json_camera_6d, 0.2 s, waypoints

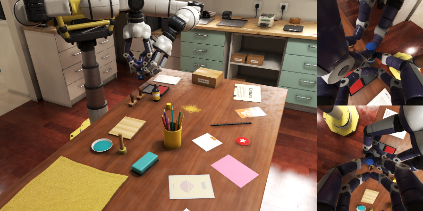R -111 -241 1530, 3 87 50, 100 2 -9, 19, tips 29 -23 234, 29 22 234, -29 12 230, -29 -10 230. L -82 -203 1598, -57 82 8, -50 -42 76, 35, tips 29 31 234, 29 -29 234, -29 -10 227, -29 10 227. Camera 739, -3 -87 -50
{"right": {"position": [-0.111, -0.241, 1.530], "rotation": [0.090, -0.501, 0.861, 0.996, 0.019, -0.092], "gripper": 0.019, "thumb": [0.029, -0.023, 0.234], "index": [0.029, 0.022, 0.234], "middle": [-0.029, 0.012, 0.230], "ring": [-0.029, -0.010, 0.230]}, "left": {"position": [-0.082, -0.203, 1.598], "rotation": [-0.655, -0.389, -0.648, -0.499, -0.422, 0.757], "gripper": 0.035, "thumb": [0.029, 0.031, 0.234], "index": [0.029, -0.029, 0.234], "middle": [-0.029, -0.010, 0.227], "ring": [-0.029, 0.010, 0.227]}}

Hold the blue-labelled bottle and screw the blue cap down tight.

{"right": {"position": [-0.111, -0.242, 1.529], "rotation": [0.098, -0.501, 0.860, 0.995, 0.024, -0.100], "gripper": 0.004, "thumb": [0.029, -0.007, 0.228], "index": [0.029, 0.000, 0.225], "middle": [-0.029, 0.001, 0.226], "ring": [-0.029, 0.000, 0.226]}, "left": {"position": [-0.083, -0.203, 1.598], "rotation": [-0.655, -0.388, -0.648, -0.499, -0.422, 0.757], "gripper": 0.020, "thumb": [0.030, 0.004, 0.223], "index": [0.030, 0.008, 0.218], "middle": [-0.029, 0.005, 0.220], "ring": [-0.029, -0.007, 0.219]}}
